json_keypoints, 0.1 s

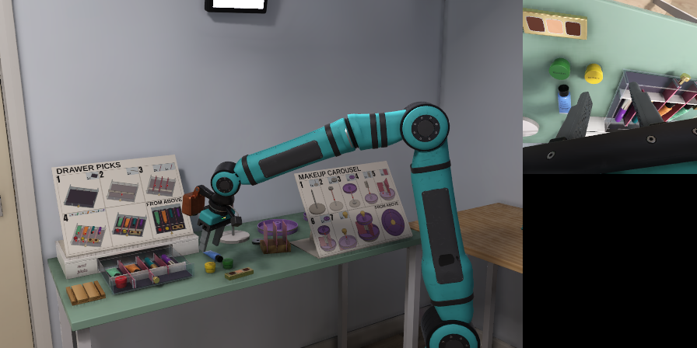R 669 339 108, 35 4 -94, -11 99 0, 50. Base. Camera -419 1305 618, 66 -73 -20, -75 -67 -2
{"arm": {"points": [627.7, 333.8, 220.6, 673.3, 304.2, 108.0, 665.5, 373.8, 108.3]}, "base": [0.0, 0.0, 0.000]}

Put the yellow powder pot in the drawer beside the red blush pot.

{"arm": {"points": [594.3, 293.8, 218.5, 650.4, 268.7, 109.7, 637.7, 337.5, 109.7]}, "base": [-0.1, -0.1, 0.000]}
